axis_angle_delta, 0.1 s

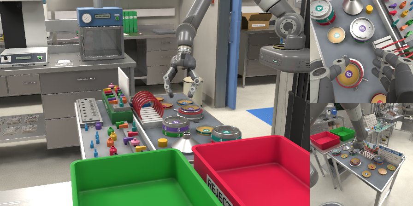R 598 88 129, 20 45 -87, 94 -34 4, 61, tips 0 -43 176, 30 42 178, 0 41 179, -30 42 178. Base. Camera 962 1497 539, -17 -94 -30, -98 18 -1

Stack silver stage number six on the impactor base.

position: 1.2 3.4 0.7; rotation: -0.91 0.39 0.14 7.2; gripper: 11.3; thumb: 0.0 -2.8 0.0; index: 0.0 2.8 0.0; middle: 0.0 2.9 0.0; ring: 0.0 2.8 0.0
base: 0.0 0.0 0.0
